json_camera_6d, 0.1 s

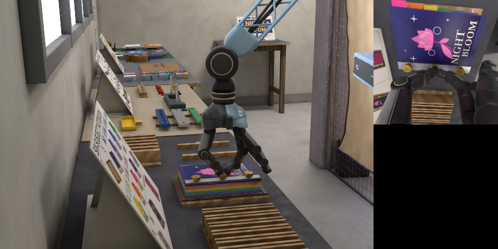R 97 113 1277, 3 97 25, 99 -7 15, 0, tips 0 -13 173, 30 111 168, 0 10 175, -30 106 171. Camera 526, -2 -97 -26
{"arm": {"position": [0.097, 0.113, 1.277], "rotation": [-0.166, -0.247, 0.955, 0.986, -0.068, 0.154], "gripper": 0.000, "thumb": [0.000, -0.013, 0.173], "index": [0.030, 0.111, 0.168], "middle": [0.000, 0.010, 0.175], "ring": [-0.030, 0.106, 0.171]}}

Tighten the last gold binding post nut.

{"arm": {"position": [0.095, 0.113, 1.278], "rotation": [-0.415, -0.222, 0.882, 0.909, -0.129, 0.395], "gripper": 0.027, "thumb": [0.000, -0.027, 0.176], "index": [0.030, 0.124, 0.158], "middle": [0.000, 0.025, 0.178], "ring": [-0.030, 0.122, 0.159]}}
